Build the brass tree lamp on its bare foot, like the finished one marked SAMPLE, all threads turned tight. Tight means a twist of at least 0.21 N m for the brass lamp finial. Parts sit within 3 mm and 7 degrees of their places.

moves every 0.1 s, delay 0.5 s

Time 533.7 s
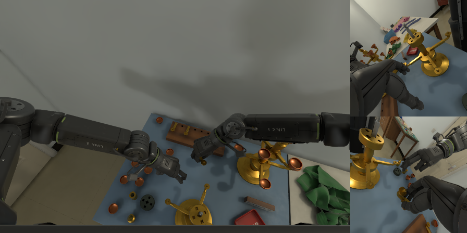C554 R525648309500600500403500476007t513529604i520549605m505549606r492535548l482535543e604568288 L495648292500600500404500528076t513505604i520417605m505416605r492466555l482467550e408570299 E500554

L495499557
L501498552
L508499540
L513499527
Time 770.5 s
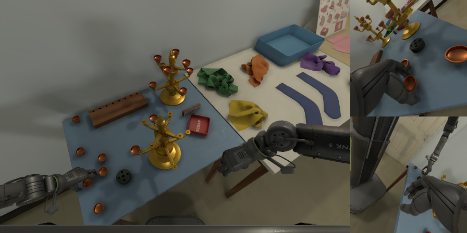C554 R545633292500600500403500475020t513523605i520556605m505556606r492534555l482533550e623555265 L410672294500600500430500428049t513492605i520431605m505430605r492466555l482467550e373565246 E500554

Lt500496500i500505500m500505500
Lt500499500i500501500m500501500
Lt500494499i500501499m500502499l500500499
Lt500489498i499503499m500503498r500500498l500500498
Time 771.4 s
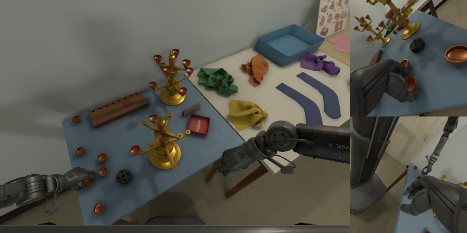C554 R545633292500600500403500475020t513523605i520556605m505556606r492534555l482533550e623555265 L410672294500600500430500428034t513486605i520439605m505439605r492466555l482467550e373565246 E500554

L508478498
L519475498m499507498r500500498l500500498
L535474497500501500500
L550475496500502500500
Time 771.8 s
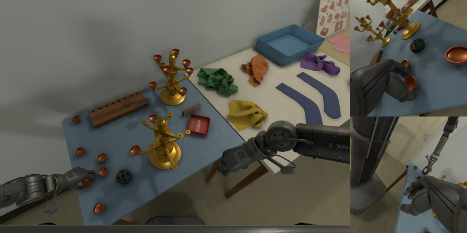C554 R545633292500600500403500475020t513523605i520556605m505556606r492534555l482533550e623555265 L410671294500600500430500428032t513484604i520440605m506439605r492466553l482467547e372564246 E500554

L562477496500504500500r500499498l500499498
L568480496500506499500
L571483496500508499500
L571485496500510500500
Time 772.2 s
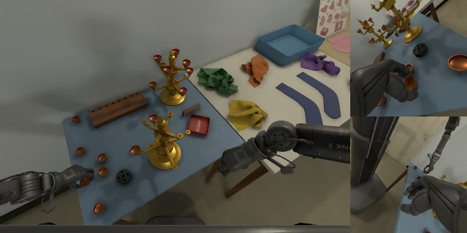C554 R545633292500600500403500475020t513523605i520556605m505556606r492534555l482533550e623555265 L412665294500600500430500428032t513484604i521440605m506439606r492466550l482467545e371559245 E500554

L572486496500512500500r500499499e514539517
L572487496500513500500e518543521
L572487497500514499500
L572486498501515499500
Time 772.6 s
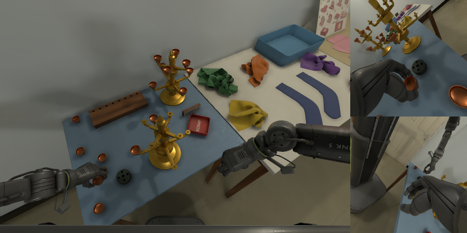C554 R545633292500600500403500475020t513523605i520556605m505556606r492534555l482533550e623555265 L432657293500600500427500432032t513484604i521440605m505439606r492465548l482465543e372563247 E500554

L572484500501515499500
L571481502500515500500
L569477506500514500500
L564471511500514500500
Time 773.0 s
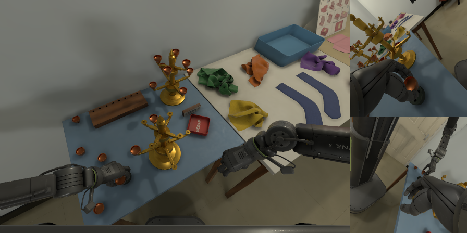C554 R545633292500600500403500475020t513523605i520556605m505556606r492534555l482533550e623555265 L453653292499600500420499440032t513484604i521440605m505439606r492464547l482465543e375572251 E500554

L555463516500512499500
L544454520500511499500e535498550
L531460520500509499500
L518478516500507500500
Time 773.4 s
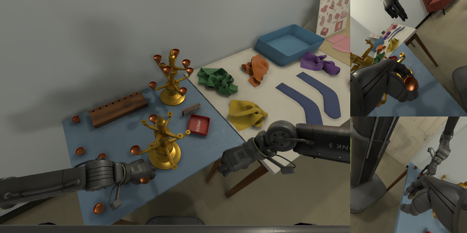C554 R545632292500600500403500475020t513523605i520556605m505556606r492534555l482533550e623555265 L476649291500600500411500454032t513484604i521440605m505439606r492464547l482465543e385586261 E500554

L509499510500505500500
L503511505
L500514501
L500510500
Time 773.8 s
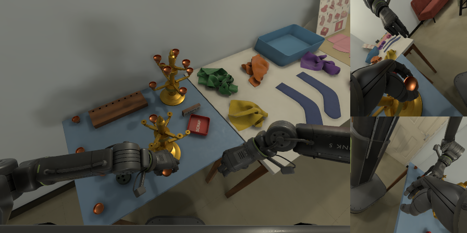C554 R545632292500600500403500475020t513523605i520556605m505556606r492534555l482533550e622555265 L494638296500600500406500466032t513484604i521440605m505439606r492464547l482465543e399593276 E500554

hold
hold
L499500499
hold
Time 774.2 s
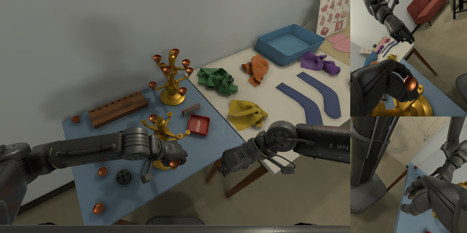C554 R545632291500600500403500475020t513523605i520556605m505556606r492534555l482533550e622555264 L499634300500600500404500473032t513484604i521440605m505439606r492464547l482465543e403591283 E500554

hold
hold
hold
hold
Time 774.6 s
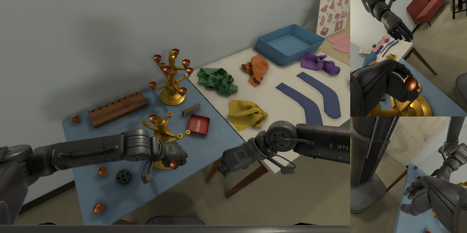C554 R545632292500600500403500475020t513523605i520556605m505556606r492534555l482533550e622555265 L499637301500600500404500473032t513484604i521440605m505439606r492464547l482465543e404592282 E500554

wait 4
L499500499
L500502499
L500504499
L500505499
L499505499
L499505499
L499505499
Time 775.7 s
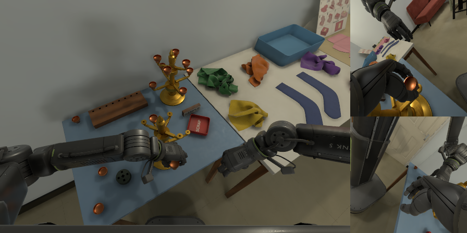C554 R545632292500600500403500475020t513523605i520556605m505556606r492534555l482533550e622555265 L499637300500600500404500473032t513484604i521440605m505439606r492464547l482465543e403592282 E500554

L499505499i498506499m501507498
L499504499
L498503499
L497502499
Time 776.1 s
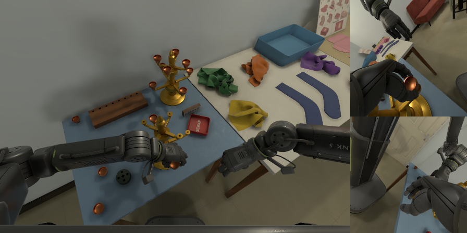C554 R545632292500600500403500475020t513523605i520556605m505556606r492534555l482533550e622555265 L499639301500600500404500473032t513484604i521440605m505439606r492464547l482465543e404593281 E500554

L497502499
hold
hold
hold
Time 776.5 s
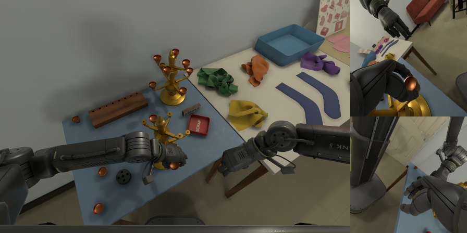C554 R545632292500600500403500475020t513523605i520556605m505556606r492534555l482533550e622555265 L499640301500600500404500473032t513484604i520440605m506439606r492464547l482465543e404593281 E500554

L499500500
hold
hold
hold
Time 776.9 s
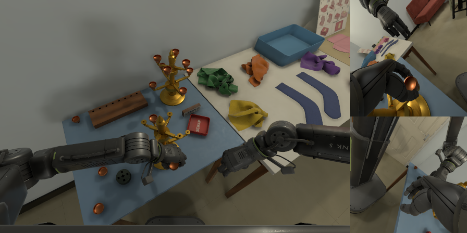C554 R545632292500600500403500475020t513523605i520556605m505556606r492534555l482533550e622555265 L499641301500600500404500473032t513484605i520440605m506439606r492464547l482465543e403593281 E500554

Lt499494499i499503499m500503499
Lt499500500i500501500m500501500
Lt500501500i500499500m500499500
Lt500501500i500498500m500498500
Lt500502500i500498500m500497500
L499500499t500503500i500498500m500497500
Lt500508500i500491500m500492500r500500501l500500502
Lt499507500i500490500m500492500r500502505l500501502
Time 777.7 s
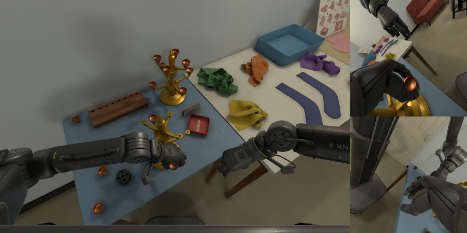C554 R545632292500600500403500475020t513523605i520556605m505556606r492534555l482533550e622555265 L499641301500600500404500473033t514485605i520439605m506439606r492464547l482465543e403593281 E500554

Li500493500r500501504l500502505
Ll500500503
Lr500500502l500500502
Lm499499500l500500501
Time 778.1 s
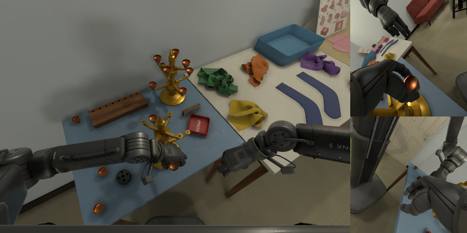C554 R545632292500600500403500475020t513523605i520556605m505556606r492534555l482533550e622555265 L499641301500600500404500473038t514487605i520437605m506435606r492464547l482465543e403593281 E500554

Lr500500502l500500501
Ll500500501
Lr500501503l501501502
hold
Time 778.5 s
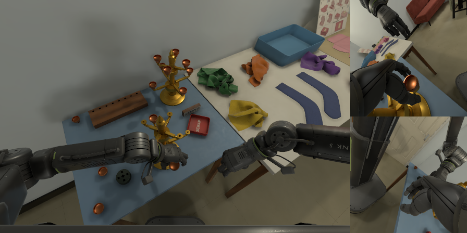C554 R545632292500600500403500475020t513523605i520556605m505556606r492534555l482533550e622555265 L499641301500600500404500473054t513494605i520427606m506428606r492465551l482467547e403593281 E500554

L499496499
L499490499
L499483499
L499477498
L497477490
L493481477
L480492467500501500500
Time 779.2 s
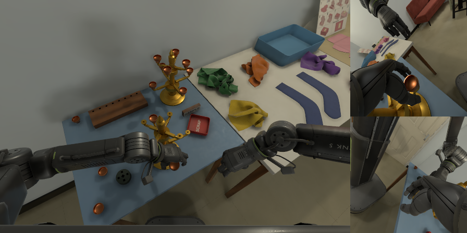C554 R545632292500600500403500475020t513523605i520556605m505556606r492534555l482533550e622555265 L499641301500600500404500473054t513494605i520427606m505427606r492467556l482468550e403593281 E500554

L464504466500502500500
L447511475500503500500
L436513488500504500500
L430511500500505500500
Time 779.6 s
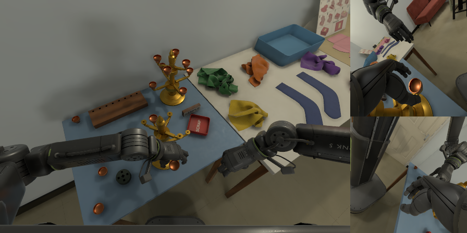C554 R545632292500600500403500475020t513523605i520556605m505556606r492534555l482533550e622555264 L498634299500600500404500473054t513494605i520427606m505427606r492467556l482468550e402591282 E500554

L428508509500506500500
L427506514500506500500
L427505517500505500500
L427504519500505500500
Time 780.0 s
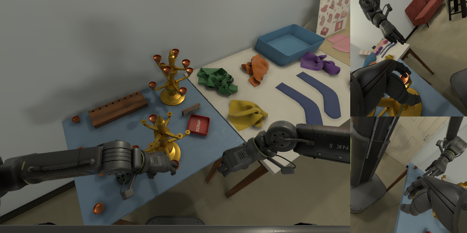C554 R545632292500600500403500475020t513523605i520556605m505556606r492534555l482533550e622555265 L487635290500600501403500475054t513494605i520427606m505427606r492467556l482468550e393588274 E500554

L428504521500506500500
L429505522500506500500
L430507524500506500500
L432510526500506500500
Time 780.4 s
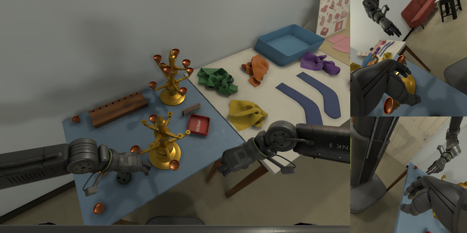C554 R545632292500600500403500475020t513523605i520556605m505556606r492534555l482533550e623555265 L464638293500600500402500482054t513494605i520427606m505427606r492467556l482468550e378572262 E500554

L435514529500506500500
L447522534501506500500
L465533539501506500500e513524529
L483542537
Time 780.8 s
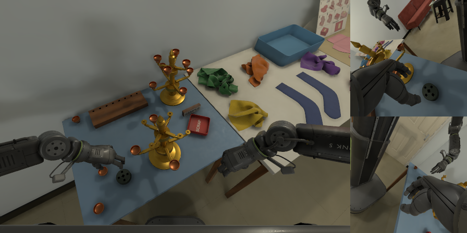C554 R545632292500600500403500475020t513523605i520556605m505556606r492534555l482533550e623555265 L441640301500600500401500488054t513494605i520427606m505427606r492467556l482468550e373561254 E500554

L496546530500504501500
L502543519
L503536508
L503525502501501501500
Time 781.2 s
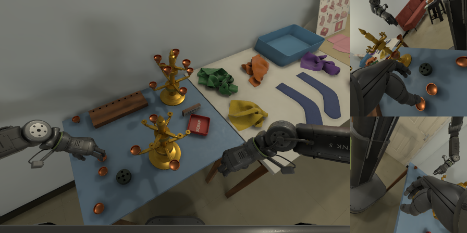C554 R545632292500600500403500475020t513523605i520556605m505556606r492534555l482533550e623555265 L421645311501600500400501494054t513494605i520427606m505427606r492467556l482468550e373561254 E500554

L502514500
hold
hold
hold
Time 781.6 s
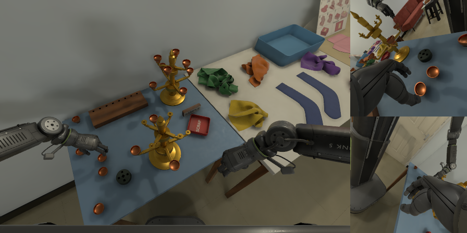C554 R545633292500600500403500475020t513523605i520556605m505556606r492534555l482533550e623555264 L418659320501600500400501498054t513494605i520427606m505427606r492467556l482468550e379571264 E500554

hold
hold
hold
hold
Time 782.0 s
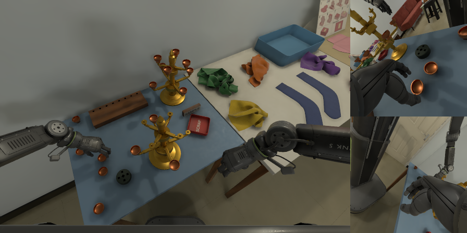C554 R545632292500600500403500475020t513523605i520556605m505556606r492534555l482533550e623555265 L419664321500600500400500499054t513494605i520427606m505427606r492467556l482468550e382575267 E500554

hold
L500505498
L499510498
L499515498
L500516498
L500516499
L501514499
L500510499
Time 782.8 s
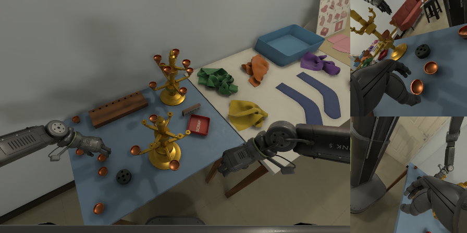C554 R545633292500600500403500475020t513523605i520556605m505556606r492534555l482533550e623555265 L419665321500600500400500499054t513494605i520427606m505427606r492467556l482468550e382576267 E500554

hold
hold
hold
hold
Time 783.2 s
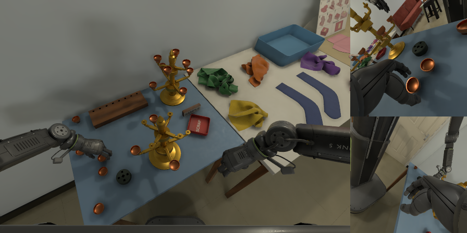C554 R545633292500600500403500475020t513523605i520556605m505556606r492534555l482533550e623555265 L419670321500600500400500499054t513494605i520427606m505427606r492467556l482468550e384579268 E500554

Lt500495500i500504500m500505500
hold
Li500504500m500505500
Lt500496500i500505500m500506500
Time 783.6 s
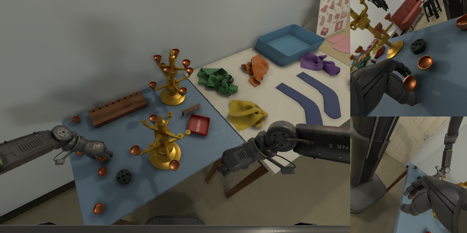C554 R545633292500600500403500475020t513523605i520556605m505556606r492534555l482533550e623555265 L418672321500600500400500499054t513494605i520427606m505427606r492467556l482468550e385581268 E500554

Lt500496500i500505500m500506500
Lt500496500i500505500m500506500
Lt500496500i500506500m500506500
Lt500496500i500506500m500506500
Lt500501500i500506500m500501499
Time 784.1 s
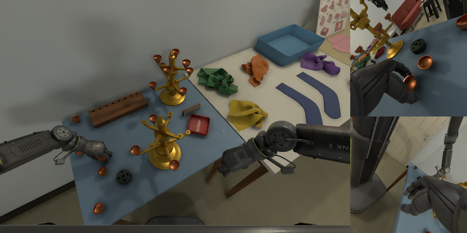C554 R545633292500600500403500475020t513523605i520556605m505556606r492534555l482533550e623555265 L418672321500600500400500499045t513490605i520432606m505432606r492467556l482468550e385581268 E500554

Lt500497500i500501500m500503499
Lt500491499i499502499m500504498r500500499l500499499
Lt501486498i499504499m500506499r500500497l500500498
L501496499
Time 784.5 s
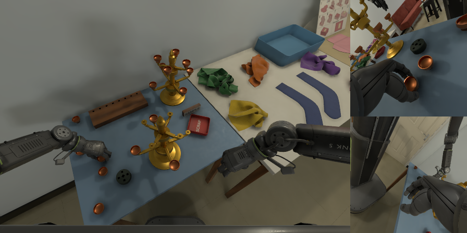C554 R545633292500600500403500475020t513523605i520556605m505556606r492534555l482533550e623555265 L418672321500600500400500499035t513487605i520439606m505439606r492467556l482468550e385581268 E500554

L501491499i500506499m500507498r500500497l501500498
L501485500l501499498
L501480500t500488498r500500498
L506475503t500487498r500500498l500500498
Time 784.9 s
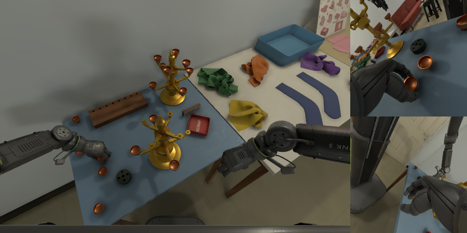C554 R545633292500600500403500475020t513523605i520556605m505556606r492534555l482533550e623555265 L418672321500600500400500499034t513486605i520440606m505440605r492467555l482467549e385581268 E500554

L514469508i499507499r500500498l500500498
L525463515t501487498m500507498r500500498e497484509
L536459522r500500498l500499498
L544457527
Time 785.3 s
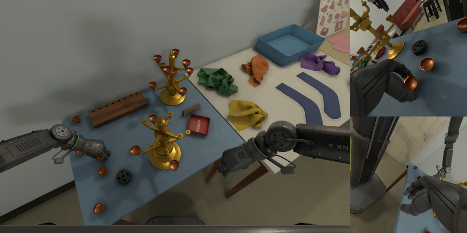C554 R545633292500600500403500475020t513523605i520556605m505556606r492534555l482533550e623555265 L419670321500600501400500499033t513486605i521440606m505440606r492467552l483467547e384579268 E500554

L550457531
L552458532r499499499l500499499
L554459533500501500500
L554461533500504500500e525495538
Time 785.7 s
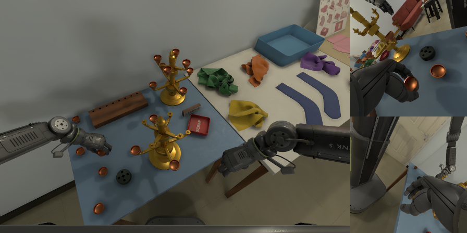C554 R545632292500600500403500475020t513523605i520556605m505556606r492534555l482533550e623555265 L424660324500600501400500499032t512486605i521440606m505440606r492467549l482467544e382575268 E500554

L555462533500508500500e531495542
L557463533500512500500t502486497i499507498r500499499e538495545
L558464532501515500500e544495546
L560465530501518499500e551494546
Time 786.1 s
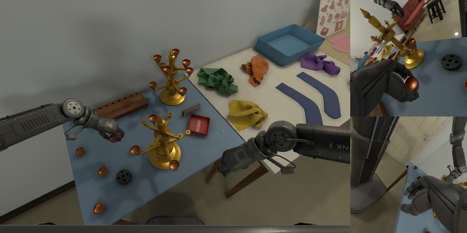C554 R545632292500600500403500475020t513523605i520556605m505556606r492534555l482533550e623555264 L439646334500600500400500499032t513486605i521440606m505440606r492466548l482465543e385572275 E500554

L561467528501520499500
L564470525501522499500
L566474521501522500500e572488541
L569481513500523500500e577482536
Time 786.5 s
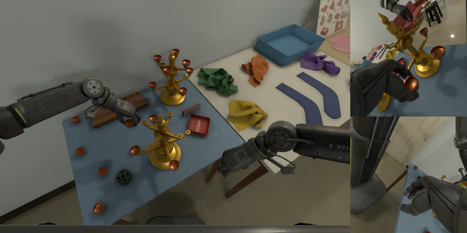C554 R545633291500600500403500475020t513523605i520556605m505556606r492534555l482533550e623555264 L457635344500600500400500508032t513486605i521440606m505441606r491465547l482465543e394571288 E500554

L571488505500523500500e579478529
L570496493501522500500e574483521
L567502481501521500500e563491510
L556509466501519500500
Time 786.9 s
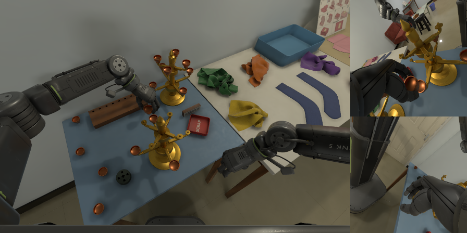C554 R545633291500600500403500475020t513523605i520556605m505556606r492534555l482533550e623555264 L477625353501600500405501530032t513486604i521440605m505441606r492465547l482465543e411569301 E500554

L540517453501517500500
L524525452501513499500
L512531462500509499500
L505532476500505499500
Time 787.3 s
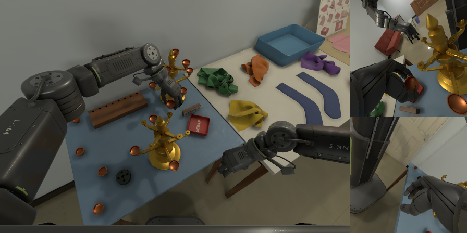C554 R545633291500600500403500475020t513523605i520556605m505556606r492534555l482533550e622555264 L500621354500600500415501553032t513486604i521440605m505441606r492465547l482465543e435563311 E500554

L501528488
L500521495500501500500
hold
hold
